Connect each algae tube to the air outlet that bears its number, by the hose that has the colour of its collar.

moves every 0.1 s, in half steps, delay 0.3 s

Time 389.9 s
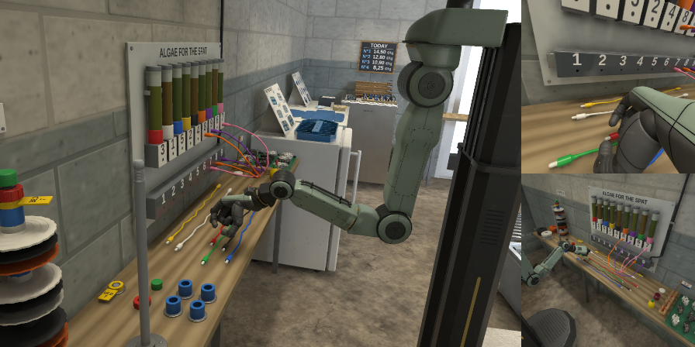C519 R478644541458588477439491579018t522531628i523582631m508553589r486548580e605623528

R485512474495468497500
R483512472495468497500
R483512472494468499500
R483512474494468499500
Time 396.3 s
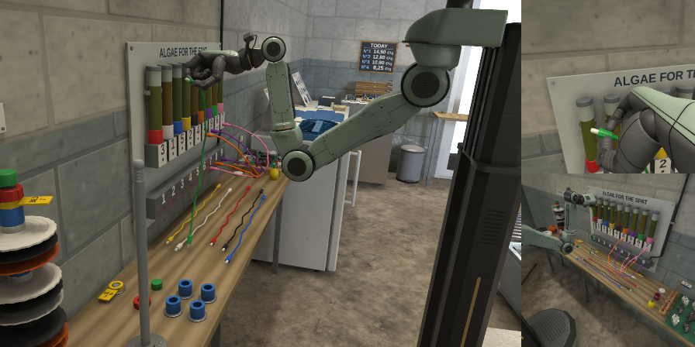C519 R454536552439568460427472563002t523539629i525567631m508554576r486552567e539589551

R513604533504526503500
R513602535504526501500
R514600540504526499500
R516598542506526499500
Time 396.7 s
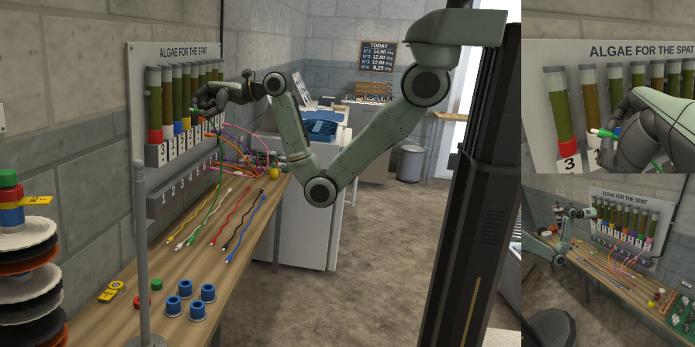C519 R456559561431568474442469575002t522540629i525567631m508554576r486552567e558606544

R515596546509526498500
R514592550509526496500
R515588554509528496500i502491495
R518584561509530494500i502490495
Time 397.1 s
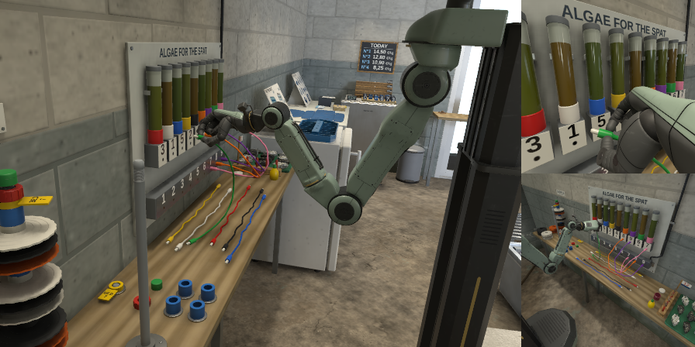C519 R459581570427568490457466584002t522540629i525567631m508554576r486552567e575616538

R517580565512530490500
R518576569513530488500
R517572573513530488500
R515570577513532488500
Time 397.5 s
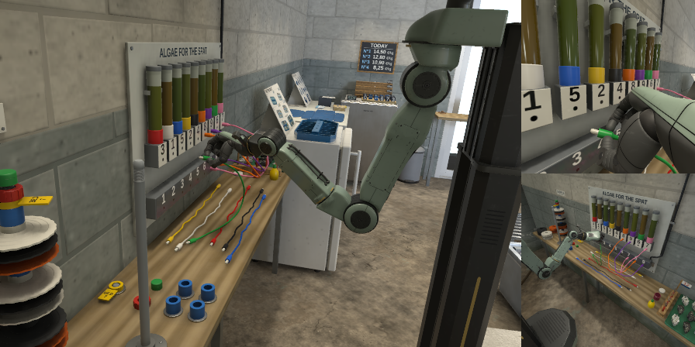C519 R463601583430571510474462588002t522540629i525567631m508554576r486552567e585619535

R510562578510534490500
R506550579508534491500
R501538574506532493500
R497528565503532495500
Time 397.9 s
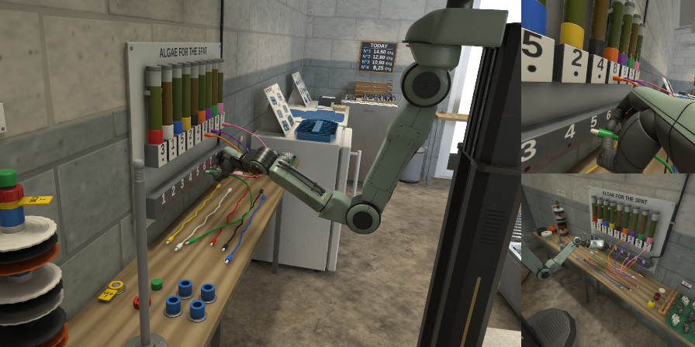C519 R467617600441574531490455589002t522540629i525567631m508554576r486552567e586620535

R494518560502530498500
R492514560502528498500
R491510551500526498500
R492506539500520500500
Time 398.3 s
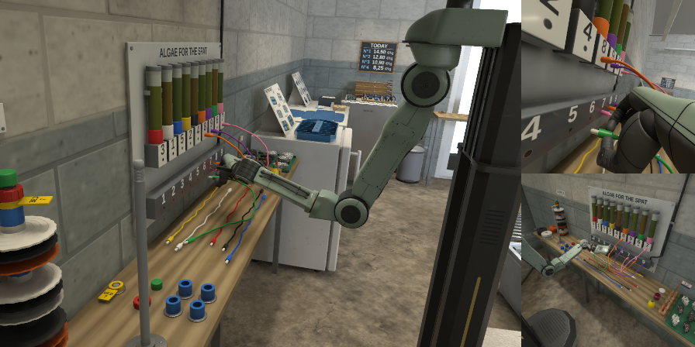C519 R468627617454575547508451587002t522540629i525567631m508554576r486552567e577616539

R495504525500514500500
R499502514500508500500t502509496i502492496
R499500506t501506497i501494497
Rt501505498i500495498
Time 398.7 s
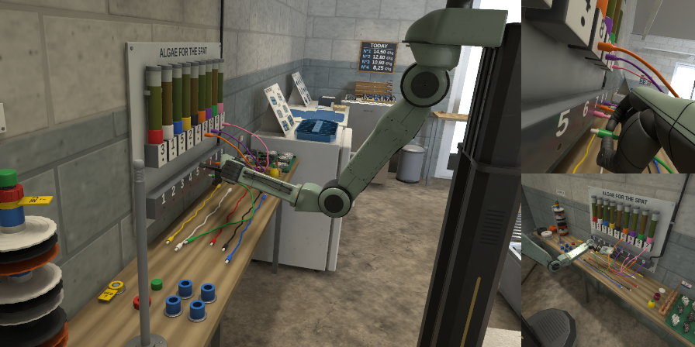C519 R467630629465575556525450583002t522540629i525567631m508554576r486552567e564610544

hold
hold
Ri501495497
hold
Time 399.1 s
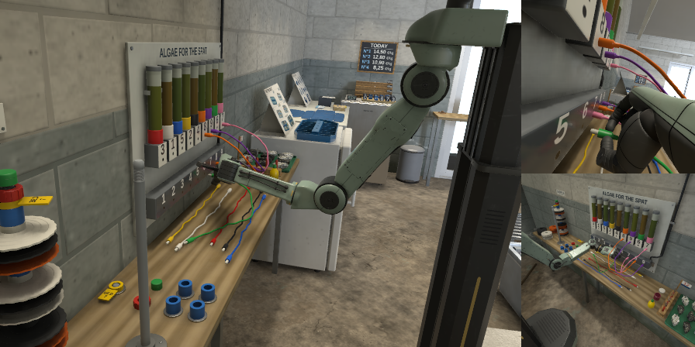C519 R467630630466575557527450582002t523539629i524567631m508554576r486552567e563609545

R496500501498502500500
R487498503498506500500
R483496503498506500500
R481498502
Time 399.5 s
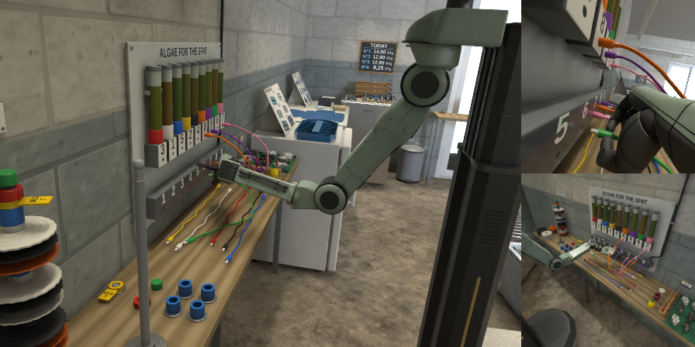C519 R467630630466575557527450582002t523539629i524567631m508554576r486552567e563609545

R483498503500502498500
R483498505
R487500501500500500500
R494500501
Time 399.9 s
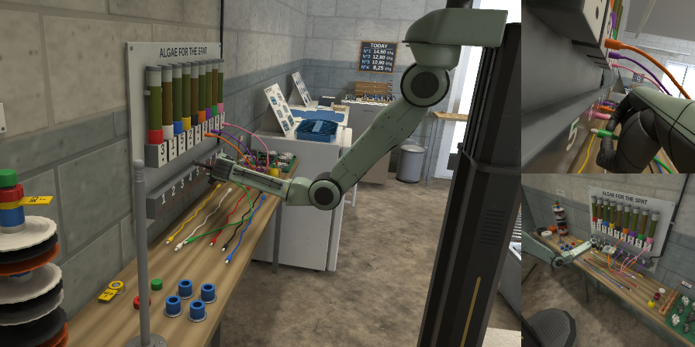C519 R463630631468576557529451582002t523539629i524567631m508554576r486552567e557605546

Rt501506498i501494497
Rt501508497i501493496
Rt502509496i502492495
R494500499t503515493i503486492m500500501r500499502
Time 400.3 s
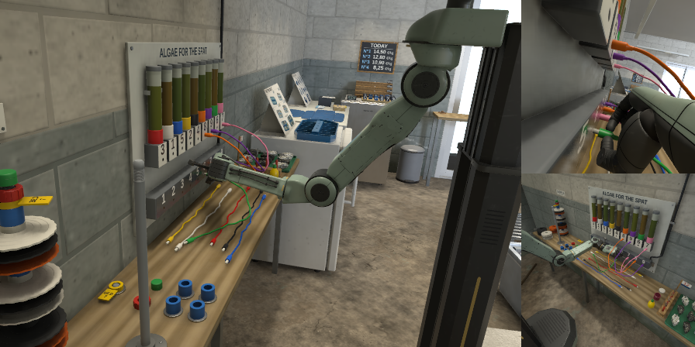C519 R462629631469576557530450582002t522539629i524567631m508554576r486552567e556604546

R490498498t504523487i505479486m500500502
R486498499t504525486i505477484m500500501r500500501
R484498501500502502500t505525485i505476484r500501499
R484500501m500500499
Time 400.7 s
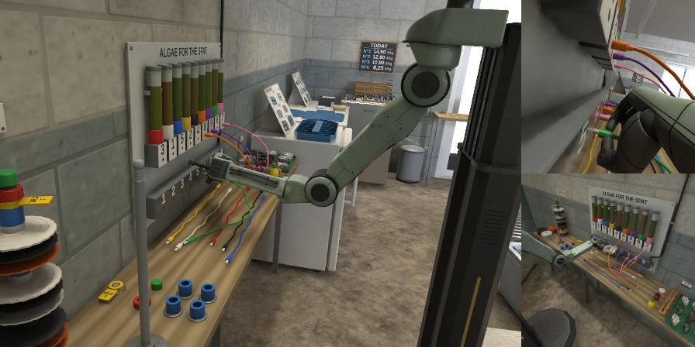C519 R461629631469576557530450582001t522540628i525567631m508554576r486551568e556604546

R481498502
R477498503500500502500t505525486
R473500504500502502500
R474500505
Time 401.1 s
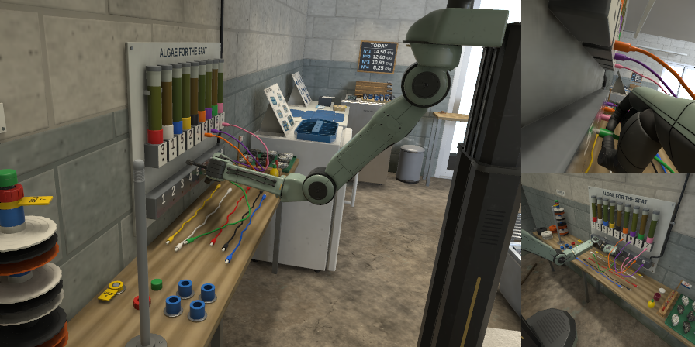C519 R460629631469576558531451581000t521541628i525567630m508554577r486552568e554603547

R477500503
hold
hold
hold
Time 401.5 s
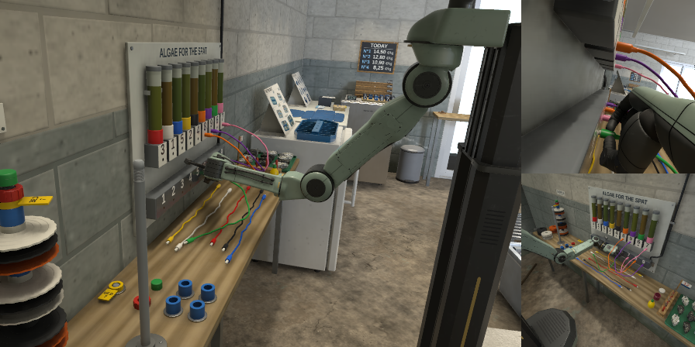C519 R458629632469575558532451581000t519541628i525567631m508554576r486552568e551601547

R481502502
R479502504
hold
R481502504
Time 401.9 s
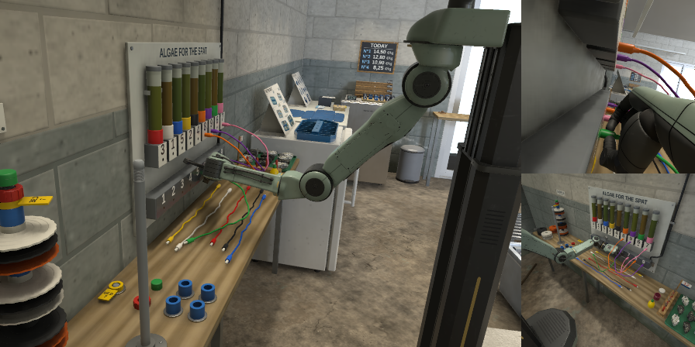C519 R458629632469575558532451581000t519541628i525567631m508554576r486552568e551601547

R489502502
R498500500
R502500498
R504500499
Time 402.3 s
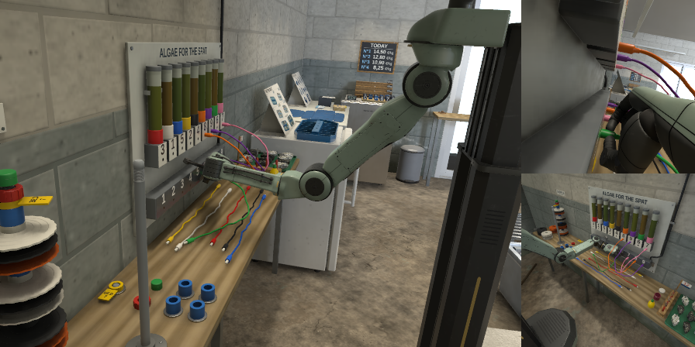C519 R458629632469575558533451581000t519542628i525567631m508554576r486552568e551601547

hold
hold
Rt504519489i504481488
R500500500t501507497i501493497
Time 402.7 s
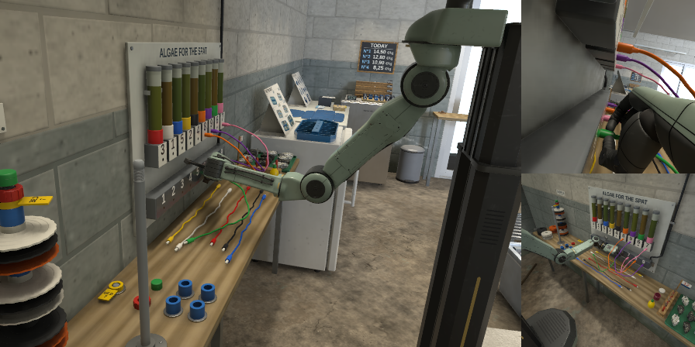C519 R459629632468575558532451581000t520541629i525567631m508554576r486552568e553602547

Rt500499500i500500501
R502500498498498500500i500501500
R515490489498492500500
R527476477500486500500t500500499i500500499
R532472462502482500500t500497500i500502499
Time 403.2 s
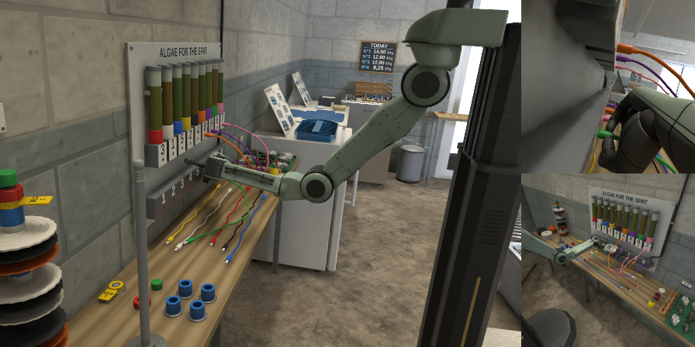C519 R459628632469575558532451581002t520539629i524568632m508554576r486552568e552602547

R529476449502480502500t500494500i499508499m500499504r500499503
R517492430500480502500t502492501i499511500m500499508r500499506
R508506412498480500500t502492500i499510500m500498509r500499506
R509516408495476497500t501496500i499506500m500500507r500499506
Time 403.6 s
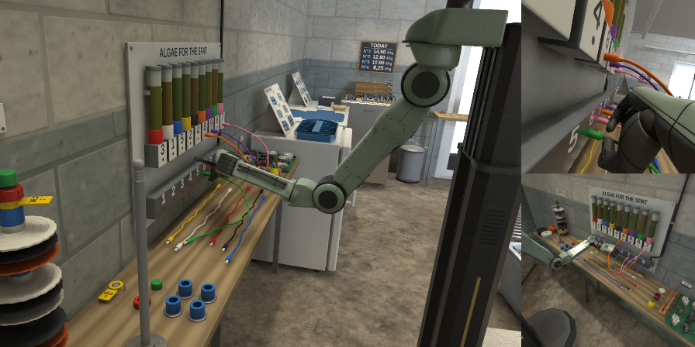C519 R465624623461576553521452585007t520537628i524572631m508553577r486552568e565611542

R514520413489472496500m500500505r500498505
R518524424484470497500t500501500r500498505
R518526434483468494500
R516526442483468494500
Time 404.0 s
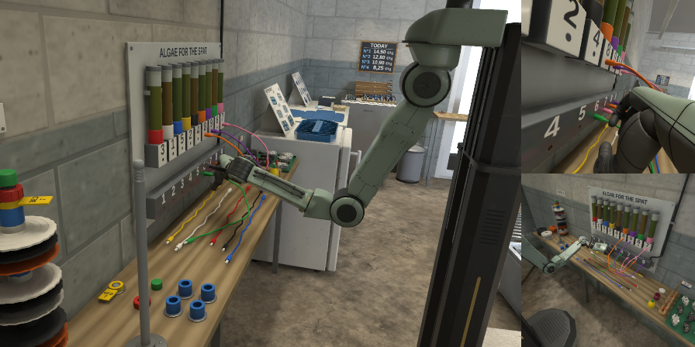C519 R467626604454579541504455589018t522530629i523582631m508552588r486549577e577617535

R514526444483468494500m500500501
R514528444481468494500
R512528441481468494500
R512528441483468494500
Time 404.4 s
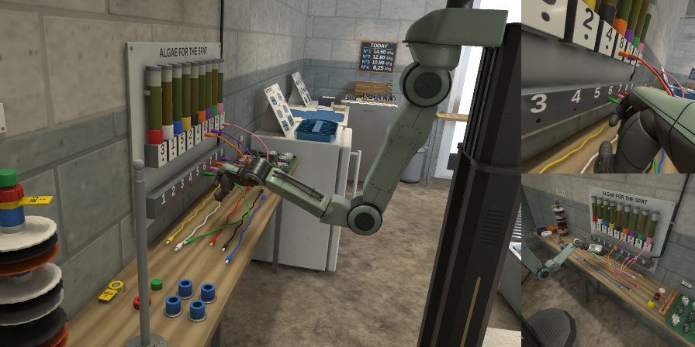C519 R470631590450584523484465592017t522531629i523582631m508552589r486548580e587620533

R512528443483468494500
R511528445483468494500
R511526447485470495500
R509522455487474495500
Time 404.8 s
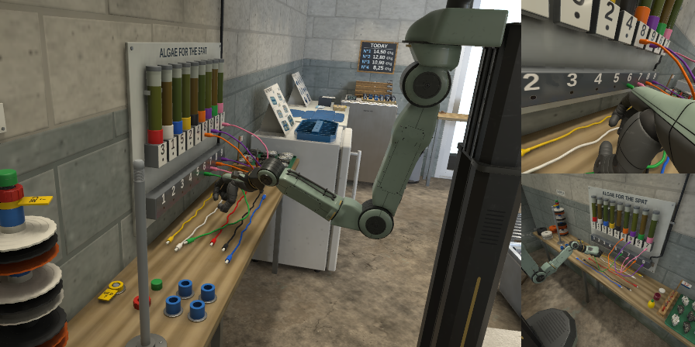C519 R473639575452588496457481588017t522531629i523582631m508552590r486548580e597622532

R507516467488480498500
R504510482492490498500
hold
hold
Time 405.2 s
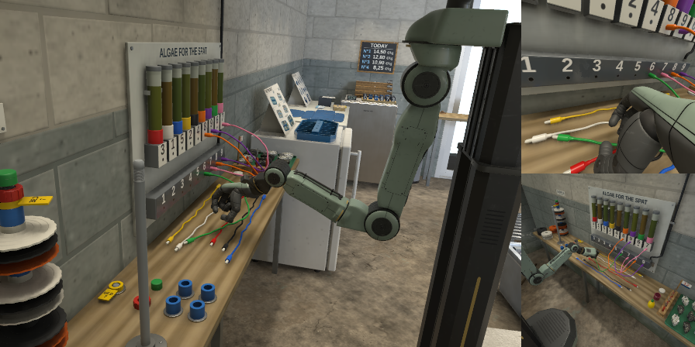C519 R476643564457588479440490580017t522531629i523582631m508552590r486548580e600622531

hold
R474510488496496499500
R446518476494490499500
R425524468492486498500
R416528462488486498500
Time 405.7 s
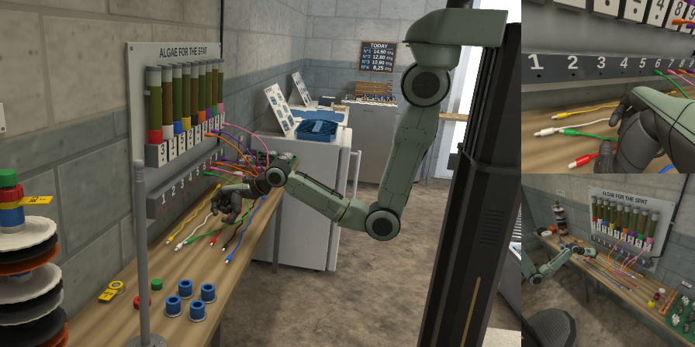C519 R475644563458588477439492579017t522531629i523582631m508552590r486548580e598622532

R427524466490488498500
R446516476494490499500
R472508488
R493500496498500502500
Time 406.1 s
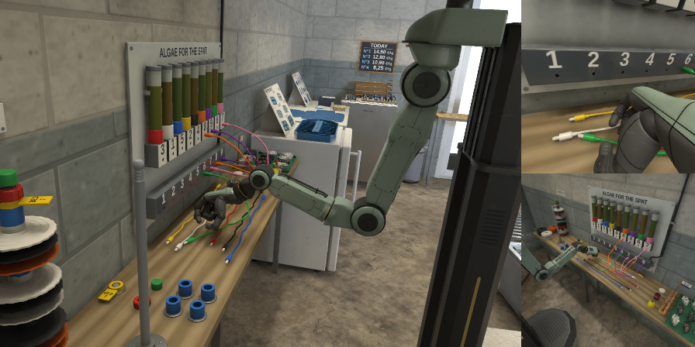C519 R461649556462587468432498574017t522531629i523582631m508552590r486548580e588620534

hold
R500500500
R502500502502500500500
R508492518504504501500
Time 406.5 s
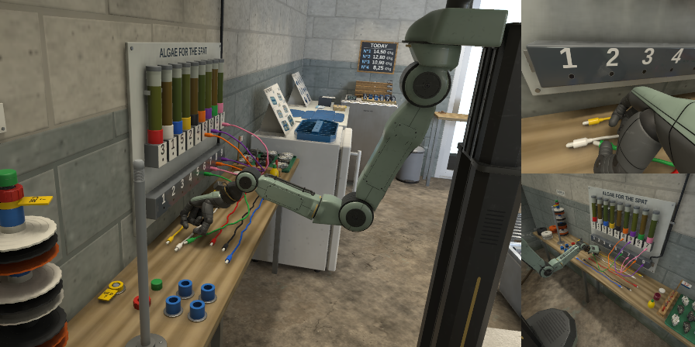C519 R454651552464586463429501571017t522531629i523582631m508552590r486548580e581618535

R519484539506510501500
R525474554510512502500
R528472563512514502500
R525476554510514502500
